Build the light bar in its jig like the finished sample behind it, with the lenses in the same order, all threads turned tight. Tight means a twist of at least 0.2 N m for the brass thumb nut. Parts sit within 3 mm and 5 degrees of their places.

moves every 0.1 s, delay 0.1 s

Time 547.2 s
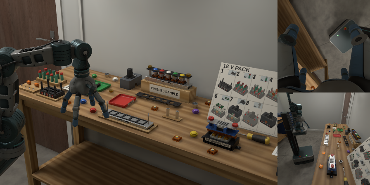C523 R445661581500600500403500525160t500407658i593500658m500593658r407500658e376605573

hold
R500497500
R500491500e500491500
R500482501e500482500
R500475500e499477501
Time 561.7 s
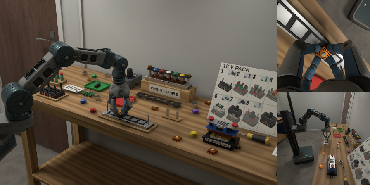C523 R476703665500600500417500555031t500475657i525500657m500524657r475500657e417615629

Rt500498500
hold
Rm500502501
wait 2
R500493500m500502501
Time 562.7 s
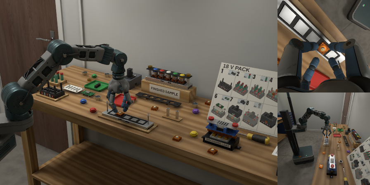C523 R474695665500600500417500555051t500465657i534500657m500535657r466500657e415613628

R464467506
R454475508
R449483508
R447489508
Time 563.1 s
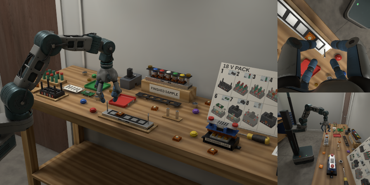C523 R456682668501600500417501555060t500461657i539500657m500539657r461500657e400599625

R446493509
R445497509499499501500
R445499509e473488490
R445499509
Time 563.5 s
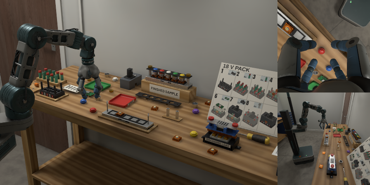C523 R435680671501600500416501555060t500461658i539500657m500539657r460500657e389593622

R445499508
R445500510500499501500
R446500510
R446500509
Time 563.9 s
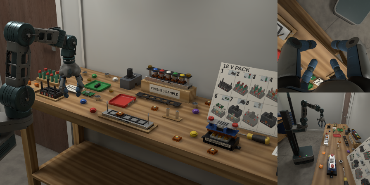C523 R409680676501600500416501554060t500461658i539500657m500539657r460500657e375589617

R446499509
R445499509
R447499508500499501500
R454500507
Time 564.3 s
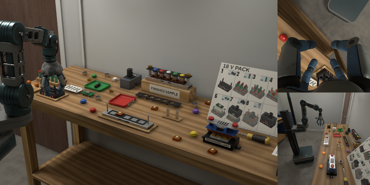C523 R386679679501600500416501554060t500461658i539500657m500539657r460500657e368588614

R462500507
R472500505
R481499503
R491500501
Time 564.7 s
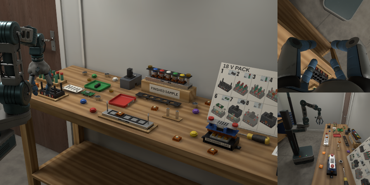C523 R374679681501600500416501554060t500461658i539500657m500539657r460500657e365588614

R497500501
hold
hold
hold
B499500495
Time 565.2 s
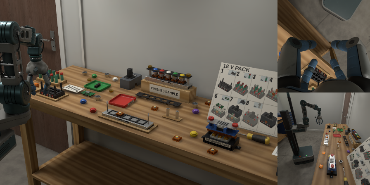C523 R372679682500600500415500553060t500461658i539500657m500539657r460500657e365588615

B496500487
B493500477
R501500498 B491500467
R501500499 B489500459
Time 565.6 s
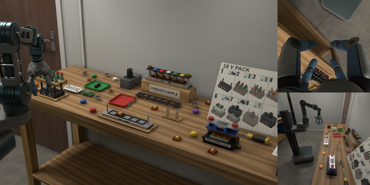C523 R376679678500600500417500556060t500461658i539500657m500539657r460500657e365588612

B486501451
B484501445
B482501439
B481501434
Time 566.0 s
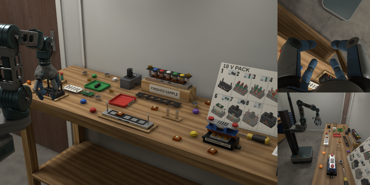C523 R391679662500600500428500570060t500461658i539500657m500539657r460500657e369588596

R500500499 B479501429
B478502425
B478502422
B477502422
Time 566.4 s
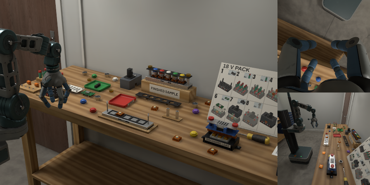C523 R403679640500600500443500582060t500461658i539500657m500539657r460500657e369588582

B477502423
B477502423
B478502425
B479502428
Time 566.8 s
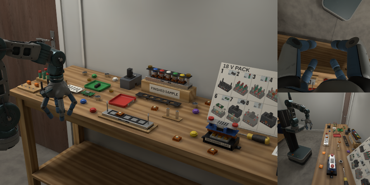C523 R413679609500600500465500594060t500461658i539500657m500539657r460500657e366588561

B480502432
B482501437
B483501444
B485501449
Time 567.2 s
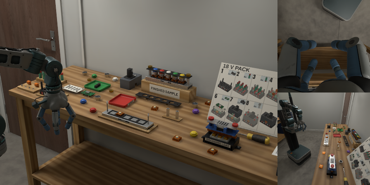C523 R415679582500600500486500599060t500461658i539500657m500539657r460500657e359588545

B487501456
B490501464
R501500501 B493501473
B495501482
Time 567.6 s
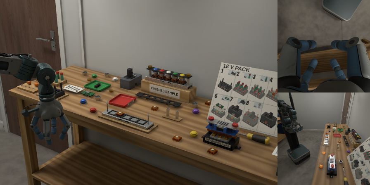C523 R413679564500600500500500600060t500461658i539500657m500539657r460500657e352588535

R500500502 B497501491
B503501494
B512501488
B523500473
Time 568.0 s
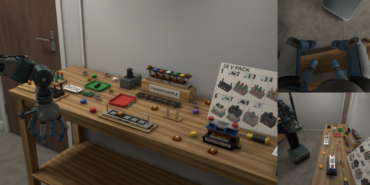C523 R412679560500600500504500600060t500461658i539500657m500539657r460500657e351588533

R502501499 B534499457
B544498446
B551497440
R501500499 B557496434
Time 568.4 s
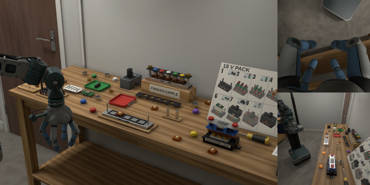C523 R427679551500600500514500599060t500461658i539500657m500539657r460500657e363588531

B561496430
B563495429
B563495429
B561495434
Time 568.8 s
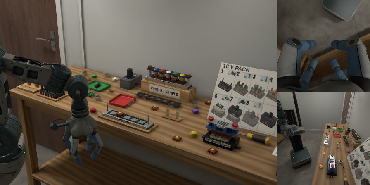C523 R452679530500600500534500594060t500461658i539500657m500539657r460500657e385588523

B556496440
B549497448
B541497457
B531498468
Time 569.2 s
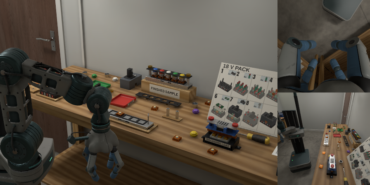C523 R471679505500600500552500586060t500461658i539500657m500539657r460500657e404588512

R499500501 B521498480
R499499502 B510499493
B505499504
B510499515
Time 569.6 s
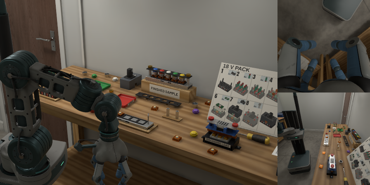C523 R478679495500600500558500582060t500461658i539500657m500539657r460500657e411588506

B520499526
R503502500 B530500539
B539501552
R501500502 B546502561
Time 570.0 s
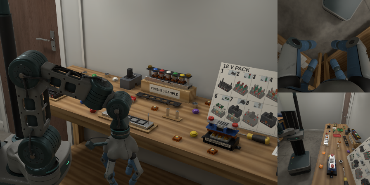C523 R488679499500600500552500585060t500461658i539500657m500539657r460500657e421588507

B551503568
B556504573
B559504577
B562505578
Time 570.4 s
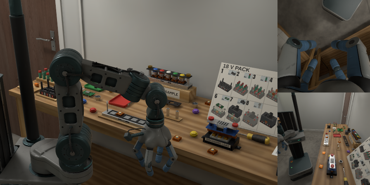C523 R517679518500600500535500594060t500461658i539500657m500539657r460500657e450588512

B563505579
B561505577
B559505573
B555505567
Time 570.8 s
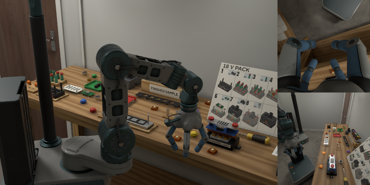C523 R547679547500600500512500599060t500461658i539500657m500539657r460500657e483588525

B550504559
B544503550
B536503541
B527502532
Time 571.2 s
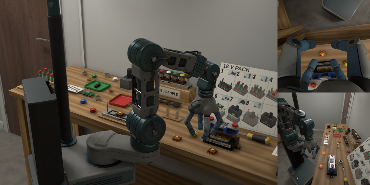C523 R566679576500600500492500600060t500461658i539500657m500539657r460500657e508588542

R499499499 B519502520
B510501509
R500500498
hold
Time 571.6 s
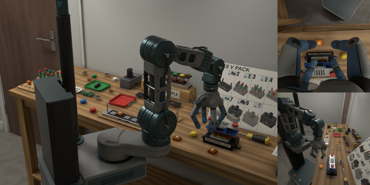C523 R572679588500600500485500599060t500461658i539500657m500539657r460500657e516588550

hold
hold
R496501504500502500500 B500500500
R490502509500505500500
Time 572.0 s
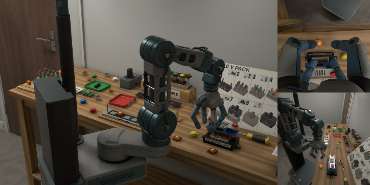C523 R572679587500600500485500599060t500461658i539500657m500539657r460500657e516588550

R485504515500509500500
R480505520500512500500
R474506525500514500500
R470508529500516500500
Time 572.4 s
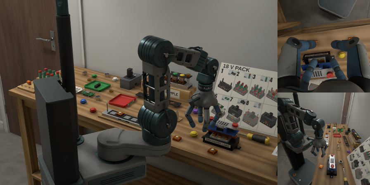C523 R566681593500600500497500600060t500461658i539500657m500539657r460500657e514588551

R469510530500518500500
R470511530500518501500
R471516528501518501500
R473521526501517501500e508499515
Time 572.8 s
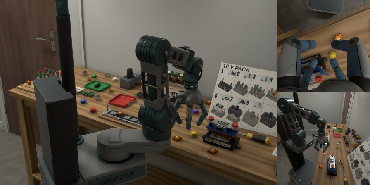C523 R553685606501600499522501597060t500461658i539500657m500539657r460500657e513588555

R480524519501515500500e514498515
R488524511500513500500e515499515
R494520506500510500500e511500513
R497514503501506501500
